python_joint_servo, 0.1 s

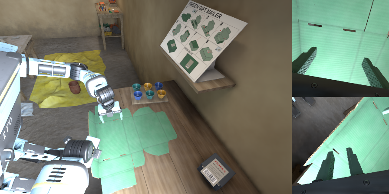R joints 121 57 -113 129 -95 50 -78, 401 -164 903, 10 40 -91, 50 77 39, 27. L joints 89 16 -74 91 -117 96 -25, 505 37 859, 7 -1 -100, 100 -7 7, 97. Torso joints 430. Base. Camera 494 -507 1553, 26 67 -69, 95 -31 6
right.servo_j([2.120, 1.000, -1.969, 2.250, -1.665, 0.880, -1.360])
right.gripper.move(0.027)
left.servo_j([1.560, 0.279, -1.292, 1.580, -2.047, 1.683, -0.441])
left.gripper.move(0.097)
torso.move(0.430)
base.move(0.000, 0.000, 0.000)

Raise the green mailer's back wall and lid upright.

right.servo_j([2.089, 1.084, -1.937, 2.179, -1.493, 0.824, -1.482])
right.gripper.move(0.030)
left.servo_j([1.561, 0.290, -1.297, 1.751, -2.077, 1.740, -0.280])
left.gripper.move(0.070)
